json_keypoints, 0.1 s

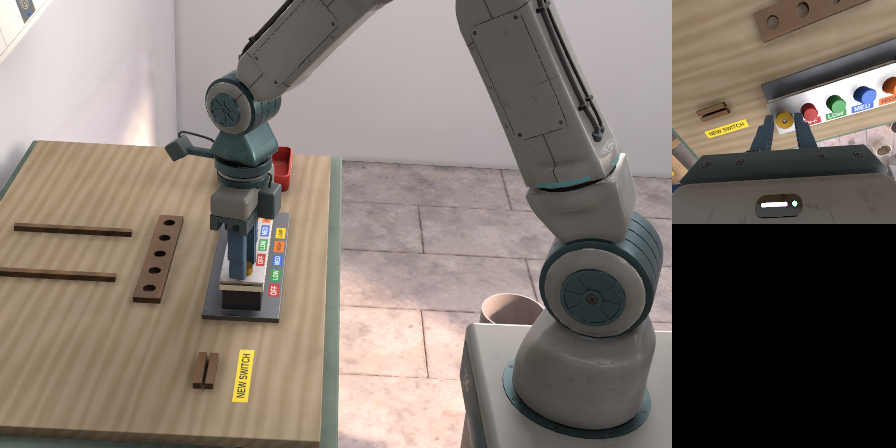R 451 -202 959, -1 0 -100, -25 -97 0, 29. Base. Camera 378 915 1661, -3 -87 -50, -100 1 5
{"arm": {"points": [451.9, -201.8, 1079.1, 457.4, -178.0, 959.1, 445.0, -225.4, 959.1]}, "base": [0.0, 0.0, 0.000]}

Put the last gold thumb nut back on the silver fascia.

{"arm": {"points": [452.0, -206.4, 1096.3, 455.8, -182.2, 976.3, 447.0, -230.4, 976.3]}}
